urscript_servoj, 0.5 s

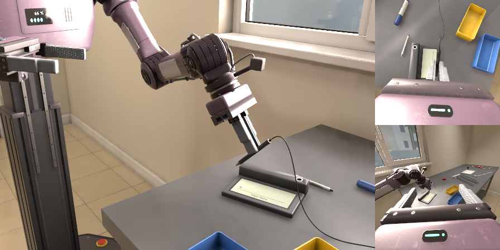R joints -5 4 27 138 -72 -16 -136, 472 -147 321, 77 63 -7, 63 -77 2, 110. L joints 34 7 -23 82 -13 -83 -135, 679 129 132, 53 10 -84, 18 -98 0, 8. Torso joints 789. Camera 1043 -434 439, -65 66 -37, 72 70 0
servoj([-0.0947, 0.0690, 0.4771, 2.4142, -1.2517, -0.2707, -2.3818]) # right
rq_move(0) # right
servoj([0.5946, 0.1149, -0.3946, 1.4341, -0.2341, -1.4496, -2.3643]) # left
rq_move(237) # left
set_torso([0.789])

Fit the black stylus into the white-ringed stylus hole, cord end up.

servoj([-0.0939, 0.0693, 0.4769, 2.4147, -1.2517, -0.2719, -2.3806]) # right
servoj([0.5176, 0.3847, -0.5135, 1.5288, -0.0666, -1.0239, -2.4040]) # left
rq_move(255) # left
